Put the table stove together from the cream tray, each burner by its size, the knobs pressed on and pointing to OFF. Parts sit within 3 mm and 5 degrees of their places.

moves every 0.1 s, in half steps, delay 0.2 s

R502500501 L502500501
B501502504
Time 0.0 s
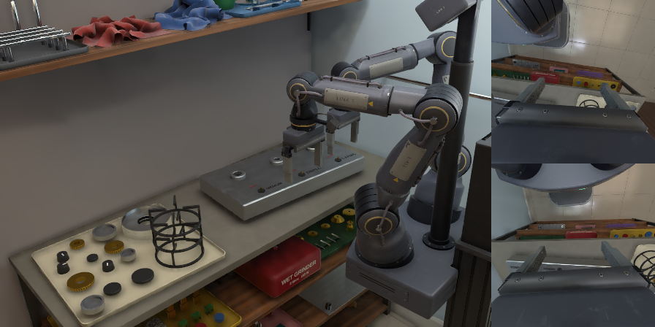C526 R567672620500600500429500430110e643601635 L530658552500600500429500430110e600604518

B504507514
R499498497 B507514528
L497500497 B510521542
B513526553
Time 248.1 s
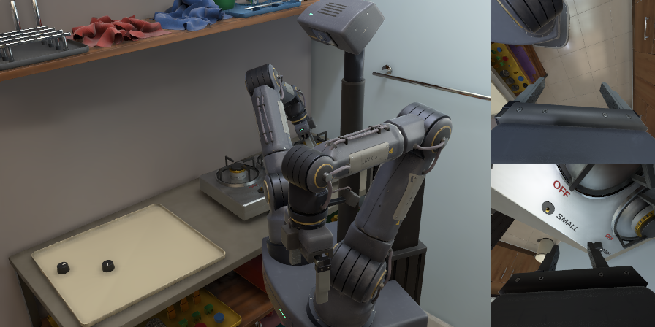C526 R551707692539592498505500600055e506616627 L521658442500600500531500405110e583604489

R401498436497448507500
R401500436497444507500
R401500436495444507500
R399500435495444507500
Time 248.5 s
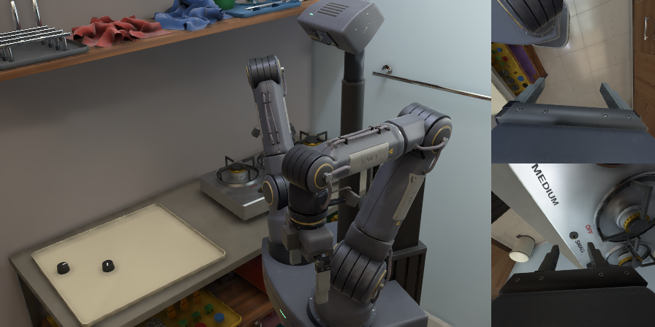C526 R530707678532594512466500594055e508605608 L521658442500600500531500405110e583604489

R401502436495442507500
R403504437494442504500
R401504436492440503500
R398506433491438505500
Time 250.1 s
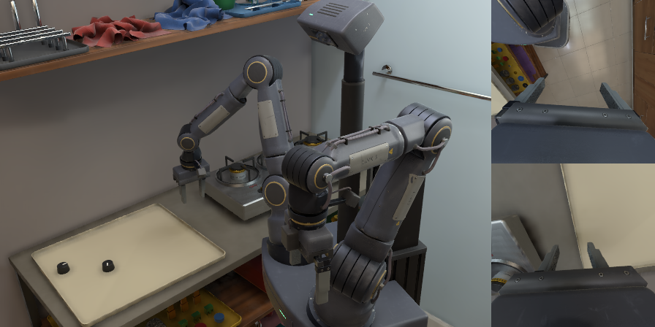C526 R442714620494599510418501443055e505605606 L521658442500600500531500405110e583604489

R408518435495450496500
R406518434495450496500e415552518
R407518432498452495500e412558510
R408518433500456496500e410560498
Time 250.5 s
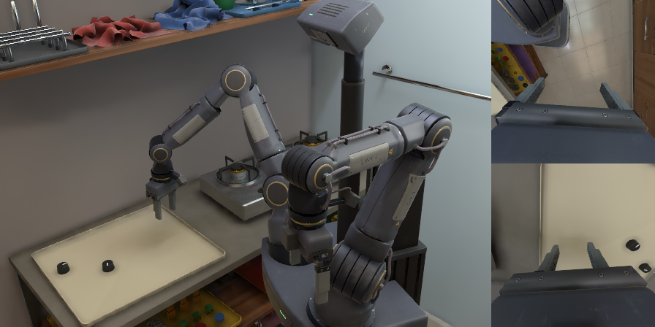C526 R421718605495600504448500415055e487613612 L521658442500600500531500405110e583604489

R410520435499458497500
R413520439499462497500
R418522441499468497500
R427524447499476497500
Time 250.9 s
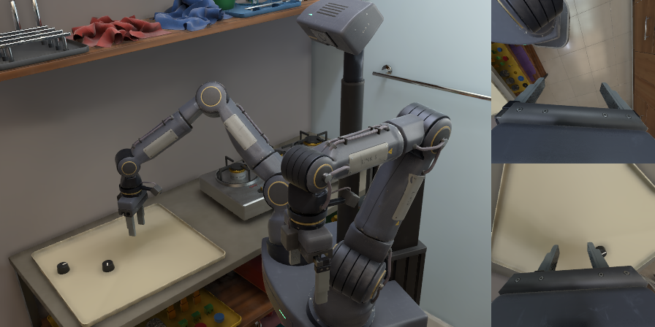C526 R401723591498600501480500402055e467626612 L520658442500600500531500405110e583604489

R443526460500488500500
R456530469499494502500
R471532480
R485530490
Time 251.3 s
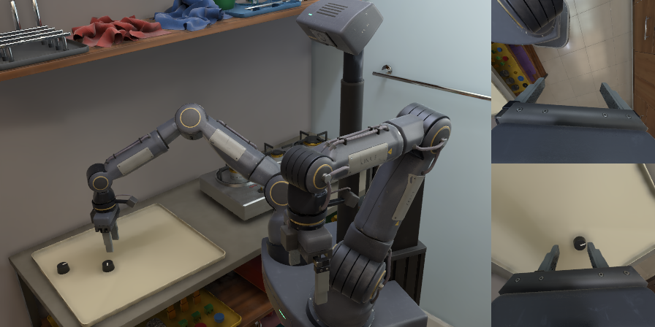C526 R384728579501600500498500400055e452640604 L520658442500600500531500405110e583604489

R495522496
R501510498
hold
hold
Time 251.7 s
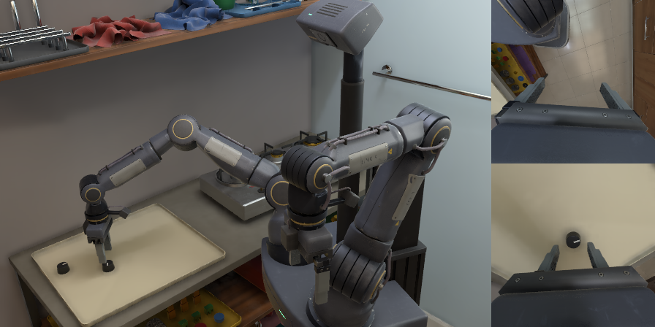C526 R380735576500600500499500400055e448646601 L520658442500600500531500405110e583604489

hold
hold
R502498501
R504498501
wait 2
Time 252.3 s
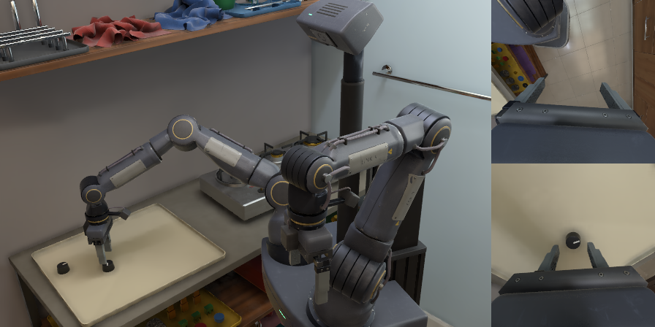C526 R380735576500600500499500400055e448646601 L520658442500600500531500405110e583604489

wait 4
R503510499
R503520499
R502526501
R500526500
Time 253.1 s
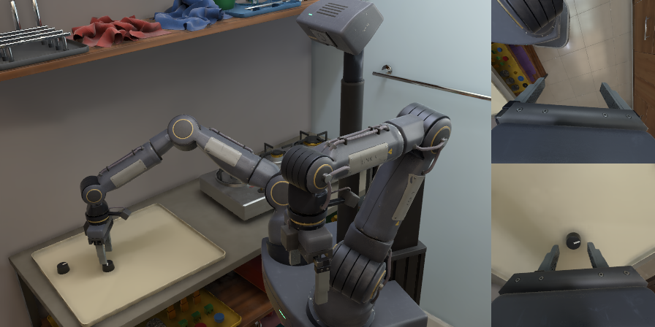C526 R380736576500600500499500400055e448646601 L520658442500600500531500405110e583604489

R500526500e492520503
R503524499e492518503
R502516501e494512500
R503508499e494508498
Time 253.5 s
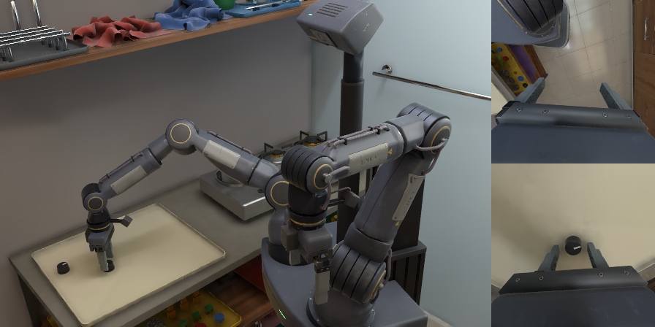C526 R380742576500600500499500400055e446649601 L520658442500600500531500405110e583604489

R501502498
hold
R502498501
R502498501502500501469
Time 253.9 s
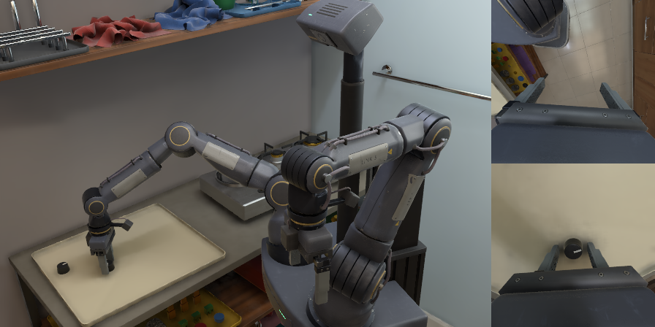C526 R380745576500600500499500400055e446651602 L520658442500600500531500405110e583605489

hold
R503496499500500500500
hold
hold
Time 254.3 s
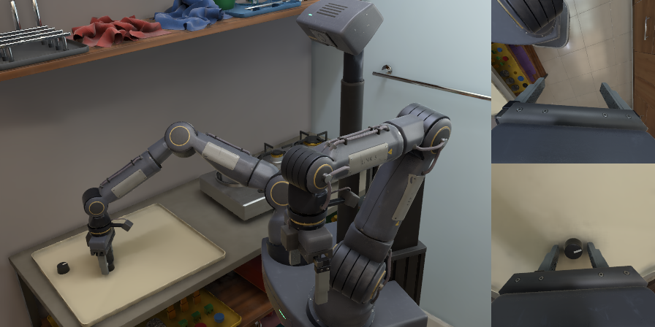C526 R380745576500600500499500400054e446651601 L520658442500600500531500405110e583605489

hold
hold
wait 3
R504486501
R510474506
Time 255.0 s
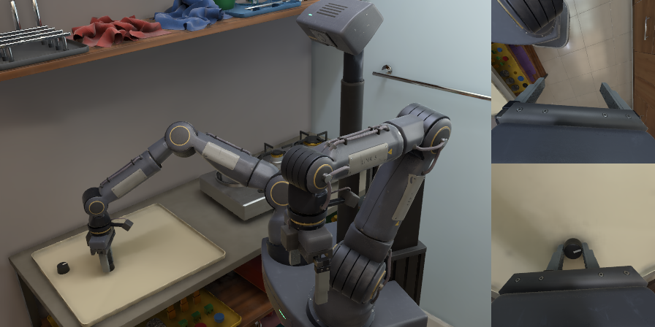C526 R380745576500600500499500400034e446651602 L520658442500600500531500405110e583605489

R528470516500506500500
R550472531500512500500
R570476546500522500500
R585476556500532500500
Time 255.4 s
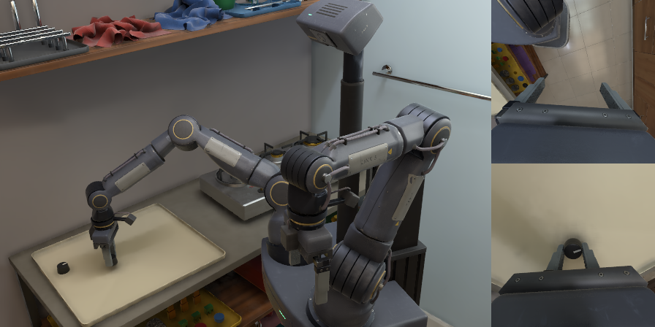C526 R384740579500600500496500400034e448646603 L520658442500600500531500405110e583605489

R594474562499538497500e570436539
R596472562499542497500e573440534
R593472559500546500500e575440524
R595470560500548500500
